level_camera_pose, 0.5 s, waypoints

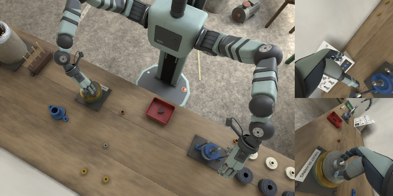R -272 895 423, 2 100 -1, 71 -3 -71, 48, tips 13 9 104, 20 69 105, 5 69 105, -8 34 55. L 315 749 58, 1 100 0, 47 -1 88, 81, tips 13 10 103, 18 -89 104, 3 -89 105, -11 -90 102. Base. Camera 994, 3 92 38, 100 -3 0
R432724356502600499571497429048t500500500i500500500m500500500r500500500 L579687264501600500547499588081t500500500i500500500m500500500r500500500 B500500500

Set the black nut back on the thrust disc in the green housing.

R428713360502600498563497422035t501507500i499496500m501496500
